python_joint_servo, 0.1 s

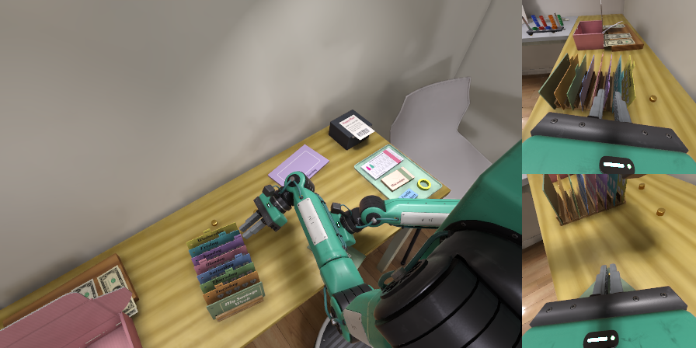R joints -2 13 -44 93 -146 35 -35, 407 66 30, 35 70 -63, 89 -45 1, 5. L joints 11 -9 -20 75 -67 -101 -94, 533 231 113, 13 89 -45, 96 -23 -18, 18. Torso joints 846. Base. Camera 113 421 983, 51 -32 -80, -60 -80 -6
right.servo_j([-0.038, 0.232, -0.771, 1.619, -2.546, 0.612, -0.603])
right.gripper.move(0.005)
left.servo_j([0.189, -0.149, -0.348, 1.301, -1.162, -1.758, -1.633])
left.gripper.move(0.018)
torso.move(0.846)
base.move(0.000, 0.000, 0.000)

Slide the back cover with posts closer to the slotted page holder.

right.servo_j([-0.036, 0.230, -0.778, 1.595, -2.543, 0.610, -0.609])
right.gripper.move(0.022)
left.servo_j([0.188, -0.149, -0.349, 1.305, -1.163, -1.760, -1.636])
torso.move(0.845)
base.move(0.000, 0.000, 0.001)
